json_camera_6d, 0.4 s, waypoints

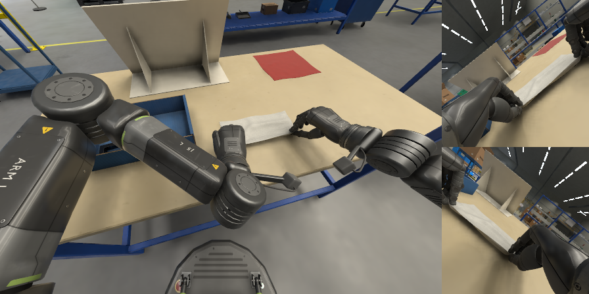R 235 -56 467, -25 11 96, -40 -92 1, 0, tips 15 37 125, 22 49 125, 4 47 125, -12 47 121, -27 49 109. L 36 -11 436, -1 6 100, 3 100 -6, 0, tips 15 -38 125, 23 -49 125, 4 -48 126, -12 -47 122, -28 -49 109. Base. Head 0 39. Camera 372, 0 -57 -82
{"right": {"position": [0.235, -0.056, 0.467], "rotation": [-0.883, 0.381, -0.273, -0.398, -0.917, 0.006], "gripper": 0.000, "thumb": [0.015, 0.037, 0.125], "index": [0.022, 0.049, 0.125], "middle": [0.004, 0.047, 0.125], "ring": [-0.012, 0.047, 0.121], "little": [-0.027, 0.049, 0.109]}, "left": {"position": [0.036, -0.011, 0.436], "rotation": [0.999, -0.030, 0.012, 0.031, 0.998, -0.063], "gripper": 0.000, "thumb": [0.015, -0.038, 0.125], "index": [0.023, -0.049, 0.125], "middle": [0.004, -0.048, 0.126], "ring": [-0.012, -0.047, 0.122], "little": [-0.028, -0.049, 0.109]}, "base": [0.000, 0.000, 0.000], "head": [0.000, 0.682]}

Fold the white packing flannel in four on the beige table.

{"right": {"position": [0.235, -0.050, 0.465], "rotation": [-0.883, 0.379, -0.277, -0.396, -0.918, 0.004], "gripper": 0.000, "thumb": [0.019, 0.067, 0.111], "index": [0.019, 0.032, 0.118], "middle": [0.005, 0.040, 0.121], "ring": [-0.012, 0.048, 0.121], "little": [-0.028, 0.049, 0.109]}, "left": {"position": [0.037, -0.006, 0.435], "rotation": [0.999, -0.031, 0.013, 0.031, 0.998, -0.059], "gripper": 0.000, "thumb": [0.019, -0.069, 0.110], "index": [0.019, -0.032, 0.117], "middle": [0.005, -0.040, 0.120], "ring": [-0.012, -0.047, 0.122], "little": [-0.028, -0.049, 0.109]}, "base": [0.000, 0.000, 0.000], "head": [0.001, 0.681]}
